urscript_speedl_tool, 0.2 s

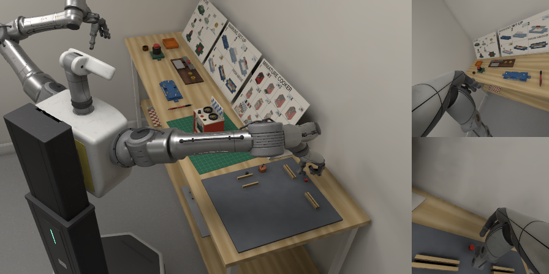R 449 1097 1133, 0 100 0, 100 0 4, 12, tips 16 31 122, 18 71 124, 7 47 80, -11 43 71. L -445 769 1608, 0 100 0, -30 0 -95, 104, tips 9 10 133, 25 -112 135, 6 -113 135, -11 -113 131. Base. Camera 1148, 2 63 78, 100 -3 0

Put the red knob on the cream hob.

speedl(in_tool([0.007, -0.006, -0.004, 0.00, 0.00, 0.00]), a=5) # right
rq_move(226) # right
set_thumb([0.000, 0.000, 0.000]) # right
set_index([0.000, 0.000, 0.000]) # right
set_middle([0.000, 0.000, 0.000]) # right
set_ring([0.000, 0.000, 0.000]) # right
speedl(in_tool([0.000, 0.000, 0.000, 0.00, 0.00, 0.00]), a=5) # left
rq_move(0) # left
set_thumb([0.000, 0.000, 0.000]) # left
set_index([0.000, 0.000, 0.000]) # left
set_middle([0.000, 0.000, 0.000]) # left
set_ring([0.000, 0.000, 0.000]) # left
set_base([0.000, 0.000, 0.00])
